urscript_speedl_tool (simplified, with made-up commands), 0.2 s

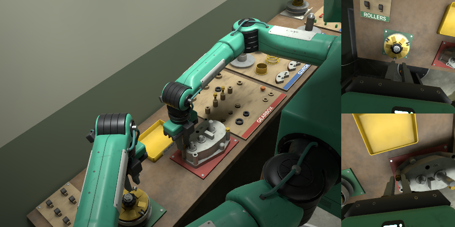R -41 801 727, 0 100 0, 72 0 70, 19. L -177 706 512, 0 100 0, 66 0 75, 19. Base. Camera 880, -7 67 74, 99 10 0

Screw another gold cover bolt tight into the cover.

right: speedl(in_tool([-0.002, 0.001, 0.000, 0.00, 0.00, -2.20]), a=5)
right: rq_move(212)
left: speedl(in_tool([0.000, 0.000, 0.000, 0.00, 0.00, 0.00]), a=5)
left: rq_move(212)
set_base([0.000, 0.000, 0.00])
